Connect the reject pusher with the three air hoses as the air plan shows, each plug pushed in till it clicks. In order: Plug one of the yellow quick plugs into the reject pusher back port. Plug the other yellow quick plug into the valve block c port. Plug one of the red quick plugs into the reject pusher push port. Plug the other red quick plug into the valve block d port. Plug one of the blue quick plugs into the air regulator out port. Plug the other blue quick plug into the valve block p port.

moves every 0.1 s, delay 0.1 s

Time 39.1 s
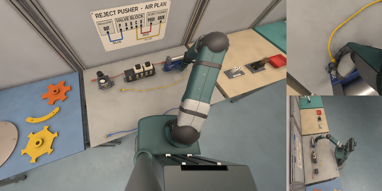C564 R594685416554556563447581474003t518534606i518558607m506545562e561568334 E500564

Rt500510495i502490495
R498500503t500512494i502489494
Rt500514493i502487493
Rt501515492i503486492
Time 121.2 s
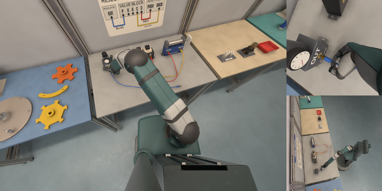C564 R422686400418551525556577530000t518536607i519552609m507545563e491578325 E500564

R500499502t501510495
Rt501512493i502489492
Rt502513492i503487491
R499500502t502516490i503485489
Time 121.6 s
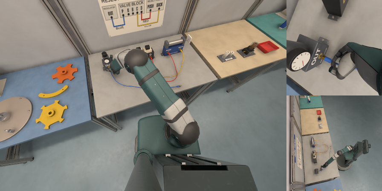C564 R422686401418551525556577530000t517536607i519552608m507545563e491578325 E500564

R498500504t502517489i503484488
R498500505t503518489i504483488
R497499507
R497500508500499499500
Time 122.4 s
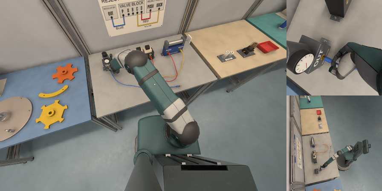C564 R421686404418552525557576531000t517537606i519551608m507545563e490581327 E500564

R498498503
R499499499
R500499497500500501500
R501499495
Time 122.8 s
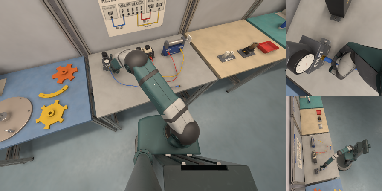C564 R422686403418551525557576531000t517537606i519551608m507545563e491580326 E500564

hold
hold
R500500498
hold
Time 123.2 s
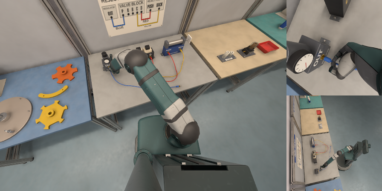C564 R422686402418551525557576531000t517537607i519551608m507545563e491580326 E500564

hold
R500499500
hold
R501500499
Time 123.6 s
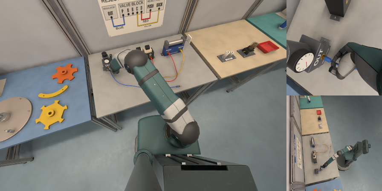C564 R421686402418551525557577531000t517537607i519552608m507545563e490580326 E500564

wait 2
Rt502515491i503487490m500500501
Rt501507496i501497496m499499505
Rt500498499i499507499m499499510
Rt500496500i499509500m500499506
Rt500495501i499509500m500500503
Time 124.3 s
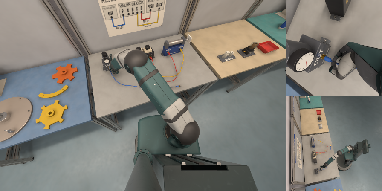C564 R421686402418551525557577531000t518537606i519554608m506543568e490580326 E500564

Ri499505500m500500502
Rt500499500i500501500
Rt500498500i500502500m500500502
R506494497t500496500i500503500m500500502
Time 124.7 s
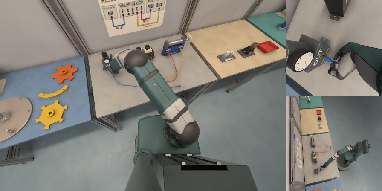C564 R422686402418551525557577531006t518532607i518562608m506543572e490580326 E500564

R515486494500501500500
R523476486501499499500
R528471478502496498500t500498500i500502500
R535475477505491495500t500497500
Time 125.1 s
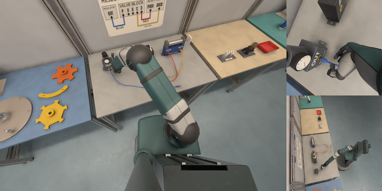C564 R428679398418551525557576532011t517529607i518565608m506543574e493573324 E500564

R542485483507488493500
R547494488508486491500i499501500
R547498491509485490500
R547498491509485490500
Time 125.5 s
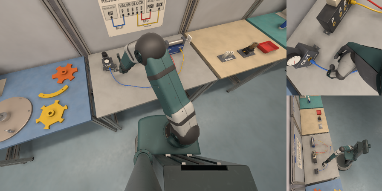C564 R446674391420558517557566549014t518526607i517567608m506543574e502559319 E500564

R547498492508486489500
R548499492508487489500
R548499492508487489500
R549499492508487488500
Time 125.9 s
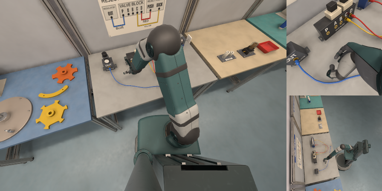C564 R465673387427567509554550567014t518526607i517567608m506543574e511553317 E500564

R549498492508487488500
R549499492507488487500
R549499491507488487500
R549498491507488486500
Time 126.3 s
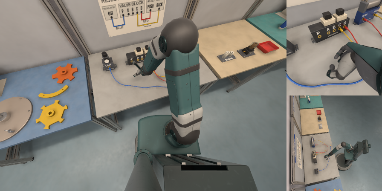C564 R485673383438579505548533581014t518526607i517567608m506543574e520548315 E500564

R549498491506488486500
R549498492505489485500
R550499492505489485500
R551499491505489485500
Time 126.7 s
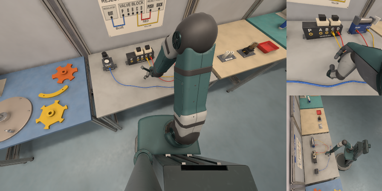C564 R505673380455589503539517591014t518526607i517567608m506543574e528544312 E500564

R551499491505490484500
R551499490504490484500
R550499490503490484500
R551499491502490483500
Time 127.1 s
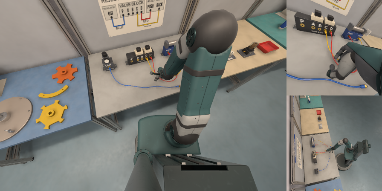C564 R526673375475597504527503596014t518526607i517567608m506543574e536542309 E500564

R551500491502491483500
R550500491501491483500
R550501490500491483500
R548503490499490482500
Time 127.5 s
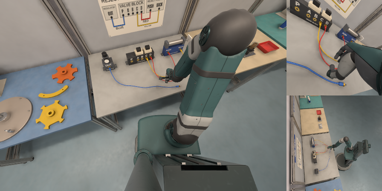C564 R546673372497600504514496599014t518526607i517567608m506543574e543540307 E500564

R546505491499490483500
R542509491499490483500
R538513492498490484500
R531515493498491486500
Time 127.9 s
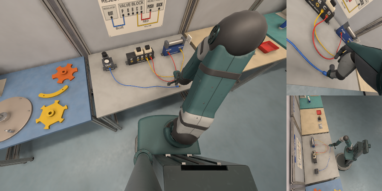C564 R564675368521598504499496600014t518526607i517567608m506543574e549541307 E500564

R524514494498492488500
R517511495499494491500
R511508497499496494500
R507505498499498497500
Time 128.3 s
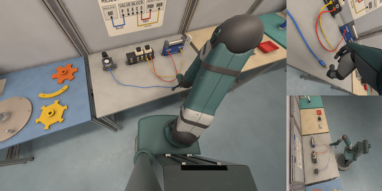C564 R573680366535594505488499599014t518526607i517567608m506543574e554545312 E500564

hold
R501500499500500499500
hold
R500500500500500500500
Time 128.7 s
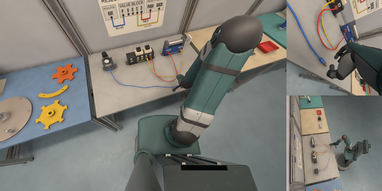C564 R574681366536593505486500599014t518526607i517567608m506543574e556546313 E500564

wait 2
R497516501500499500500
R495530502
R496533503
R498524502
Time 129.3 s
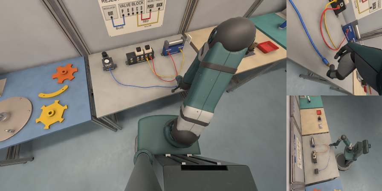C564 R574685366536593505486500599014t518526607i517567608m506543574e557550319 E500564

R498516500
R499511500
R500507500500500500500
hold
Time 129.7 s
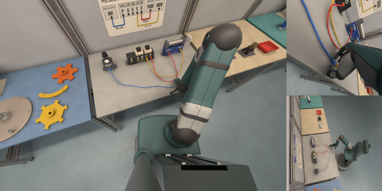C564 R573695366536593505485500599014t518526607i517567608m506543574e559557326 E500564

hold
hold
Rt500505500i500496501
hold
Ri500495501
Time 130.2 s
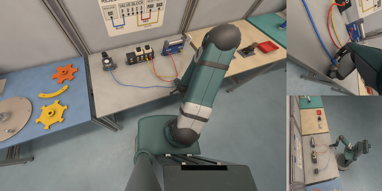C564 R573695367536593505486500599013t517527606i517567607m506543574e559557326 E500564

R500501499t500502500i500495500
Ri500495500
Rt500502500i500495500
Rt500503500i500496501
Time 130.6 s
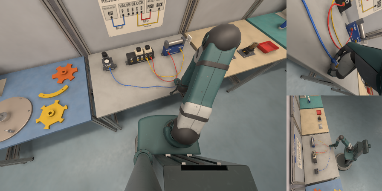C564 R573695367536593505485500599006t517531607i518561607m506543574e559557326 E500564

Rt500501499i500498499
Rt501508496i501493496m500500498
Rt502514492i503487492m500500497
Rt502515492i503486492m500500497
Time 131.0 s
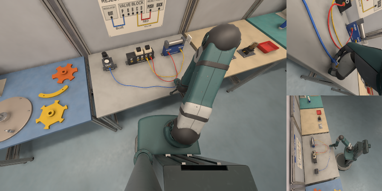C564 R573695366536593505485500599003t517533606i518559607m506543573e559557326 E500564

R500501500t502515492i502485492m500500497
Rm500500497
Rm500500497
Rm500500497
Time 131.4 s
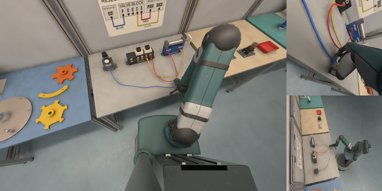C564 R573695367536593505485500599002t517534605i520558607m506543569e559557326 E500564

hold
R500498500m500500497
R500494500
R501488499t502513493i501487493m500500497
R500483499t502509495i501490495m500501498
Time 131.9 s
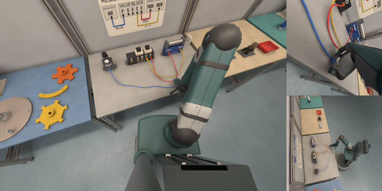C564 R573695366536593505485500599002t517534606i520558607m506543566e558556325 E500564

R493479502498495498500t501506498i498494497m500501498
R485476506496490497500m500501499
R477473510495486496500t502506497m500501499
R473472513494484495500
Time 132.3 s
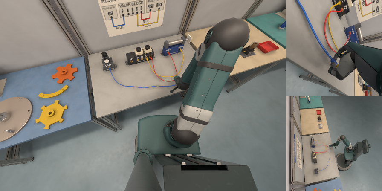C564 R570686367538592505479503598003t518534606i519558607m506544563e554549319 E500564

R469476515494483495500
R467482515494482495500t501508495i502492496
R465487516495482495500t500507496i501493496
R464490517495482495500i501494497
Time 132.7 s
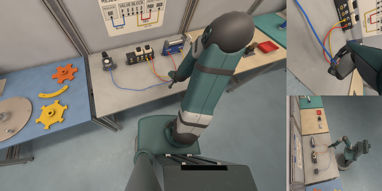C564 R559677373543590507457513589003t519534606i519558607m506545562e547543311 E500564

R463492517495482495500
R461493517496482495500t500508496i501492496
R461495517496482495500t501510495i502490495
R460495517496482495500t501508496i502492496
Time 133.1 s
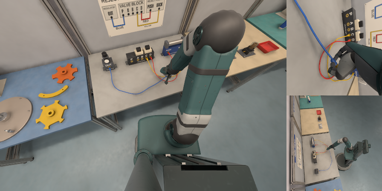C564 R545673380548587513437523575003t519534606i518558607m506545562e540542311 E500564

R460495518496482495500i501493497
R459495517496482495500t500509496i501491496
R459496517496483495500t501511494i502490494
R458498518496482495500t501509495i502491495
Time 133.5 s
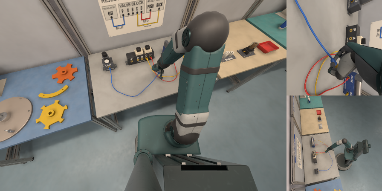C564 R530671388550584521423532555003t519534606i518558607m506545562e534544313 E500564

R458500518497482495500t501511494i502490494
R457501519497482494500t501512493i501488493
R457503519497482494500t501514492i502487492
R456506519497482494500t501516491i503486492
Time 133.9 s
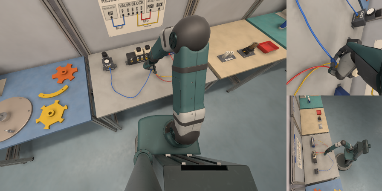C564 R513670396550581529415541532003t519534606i518558607m506545562e527548318 E500564

R456508519497482494500
R456510519497482494500t502517491i503485491
R456512520497482494500
R456515522497483494500
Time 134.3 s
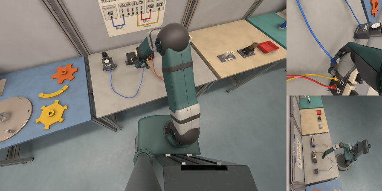C564 R498673403549579537413549511003t518534606i518558607m506545562e518557324 E500564

R459519524497483494500
R464522524497484495500
R475520520498488496500
R484516515499492497500
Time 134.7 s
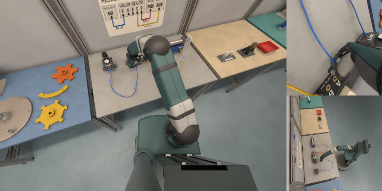C564 R480681414545577545419557485003t519534606i518558607m506545562e509572333 E500564

R492509509500496499500
R495505505500498500500
R497502502500499500500t501515492i503486492
R499501501500499500500t500511495i502489495
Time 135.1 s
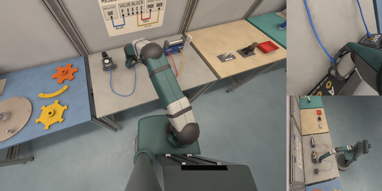C564 R475685419544576548422559478003t519534606i518558607m506545562e506580336 E500564

Rt500507497i502492497
Rt500507496
hold
hold
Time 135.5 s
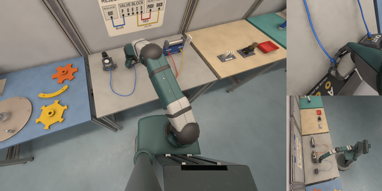C564 R475686419544576548422559477003t518534607i519558608m506545562e506581336 E500564

hold
R498501505498499499500
R496501509496499498500
R496501509
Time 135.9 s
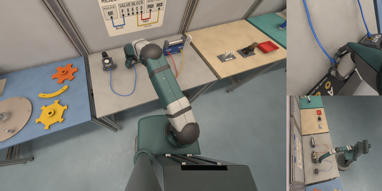C564 R475686419544576548423559477003t518533607i520558608m506545562e505582337 E500564

R497500506
R499499504500500500500
R499500504
R499500505
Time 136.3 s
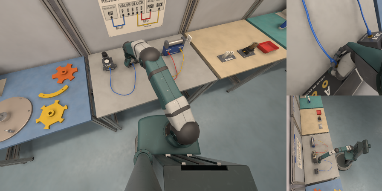C564 R473686423545577546424559474003t518533607i520558608m506545562e505587339 E500564

R498500505
R498499506t500510495i500491495
R498500507t501512494i501489494
R499500505500500500500t500513493i502488493
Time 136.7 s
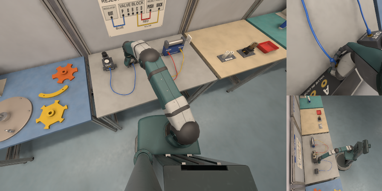C564 R472686424545577545424559474003t519533607i519557608m506545562e504589339 E500564

Rt499515492i502487492
Rt499517491i499486491
Rt501517490i497486490
Ri499484489
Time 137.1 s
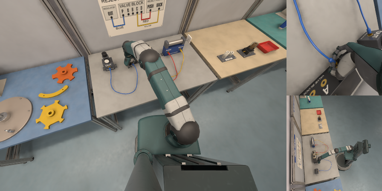C564 R472686424545577545424560474003t518534606i523557608m506545562e504590340 E500564

R499498504
hold
hold
R501499498
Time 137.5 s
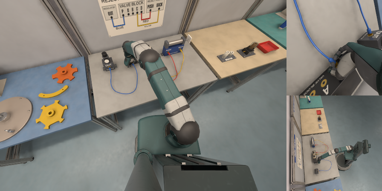C564 R472686425545577545424560474003t519534606i520557608m506545562e504590340 E500564

R502499494
R503499491
R503499492t500513493i501487492
R502500495t500509496i500491495
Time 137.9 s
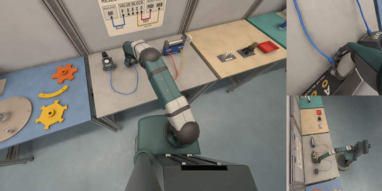C564 R473686422545577545424559474003t519534606i520557608m506545562e505587338 E500564

Rt500507496i500492495
hold
hold
hold
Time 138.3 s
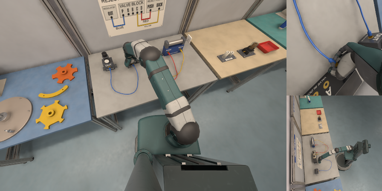C564 R474686421545577545424559474003t519534607i519557608m506545562e505586338 E500564

hold
hold
hold
hold
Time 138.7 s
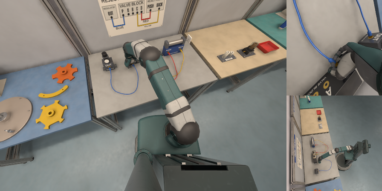C564 R474686421545577545424559474003t519534606i520557608m506545562e505586338 E500564

hold
R502494492499501500500
R504487483498502500500
R505479474497503499500
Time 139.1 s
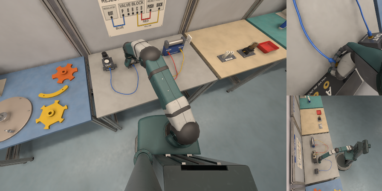C564 R474686420545577545424559474003t519534606i520557608m506545562e505585337 E500564

R507475468495504499500t501509496i501491494
R508473465495505499500t501511495i501489493
R508474465495505499500t501513494i502488492
R507478471495505499500t501515492i503487491
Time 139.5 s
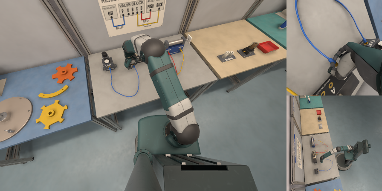C564 R477676408548579539423559475003t519533607i519557608m506545562e507571331 E500564

R505484479t501516491i503485490
R503491489498502499500t501517490
Rt500515492i503486491
Rt500511494i502489493
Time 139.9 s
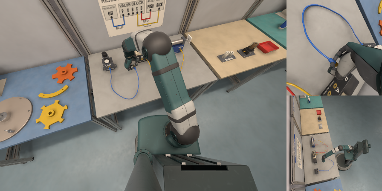C564 R479669399550580533423559476003t519534607i519557608m506545562e508563325 E500564

Rt499507496i500492495
Ri500492495
B502500500
B511500500
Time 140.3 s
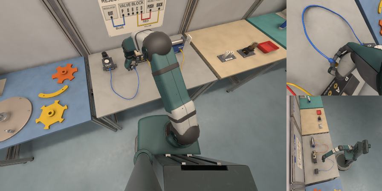C564 R479669399551580533423559476003t519533607i519557608m506545562e508563325 E500564

R500500500 B526500500
B540500500
B545500500
B539500500
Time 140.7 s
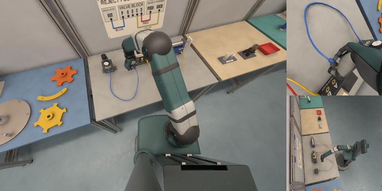C564 R479669399551580533423559476003t519533607i519557608m506545562e508563326 E500564

B525500500
R500498497500500500500
hold
hold
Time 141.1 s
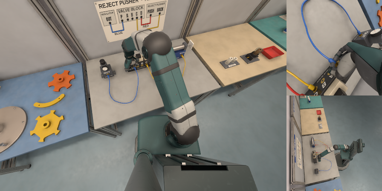C564 R479670398551580532423559476003t519533607i519557608m506545562e508563325 E500564

R500500501
hold
hold
hold
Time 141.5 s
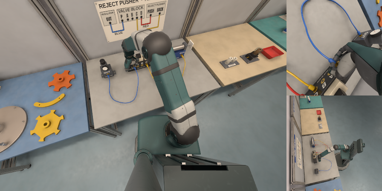C564 R479669398551580532423559476003t519533607i519557608m506545562e508563325 E500564

R503504489499501500500
R504510478497503499500
R501521477495505498500
R495529487494506498500t500510495i502491494
